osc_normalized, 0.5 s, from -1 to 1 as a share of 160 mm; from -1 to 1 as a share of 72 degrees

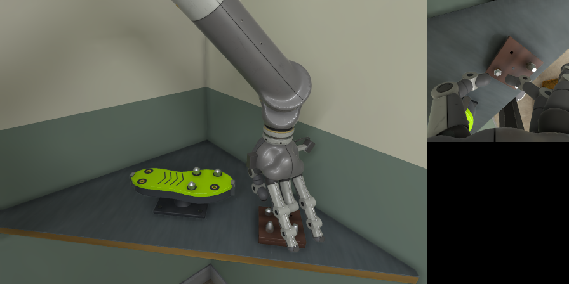R 651 32 48, 0 0 -100, -18 -98 0, 28, tips 0 -27 158, 30 125 157, 0 25 160, -30 125 157. Base. Camera 293 -289 461, 48 75 -47, 84 -54 -1

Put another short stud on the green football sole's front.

[0.001, -0.002, -0.116, 0.000, 0.000, 0.000, 0.63, 0.000, 0.000, 0.000, 0.000, 0.000, 0.000, 0.000, 0.000, 0.000, 0.000, 0.000, 0.000, 0.000, 0.000, 0.000]
